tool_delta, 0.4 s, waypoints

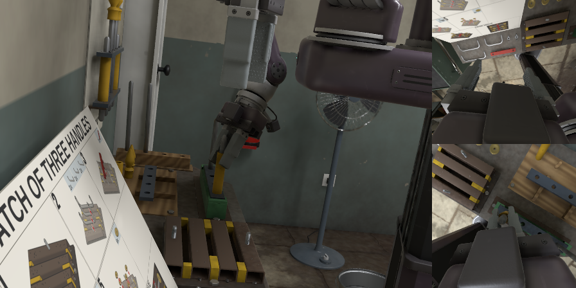R 45 270 1016, -36 86 -36, -71 0 71, 21. L 42 50 592, -1 100 0, 29 0 96, 94. Camera 386, 3 23 97, 99 -13 0

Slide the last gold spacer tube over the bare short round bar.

R499499501501500500514 L500500500
